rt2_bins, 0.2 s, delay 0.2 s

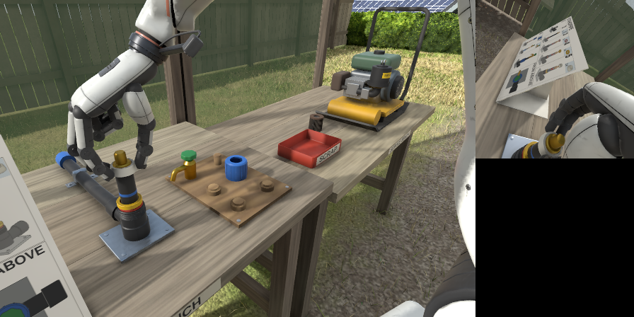R 539 255 172, 1 0 -100, -4 100 0, 36, tips 21 37 176, 34 93 178, 9 95 178, -14 61 80, -31 59 72. Base. Camera 41 266 427, 79 -39 -48, -44 -90 0

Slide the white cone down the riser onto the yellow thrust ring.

0 128 128 110 128 128 131 215 128 128 128 128 128 128 128 128 128 128 128 128 128 128 128 128 128 128
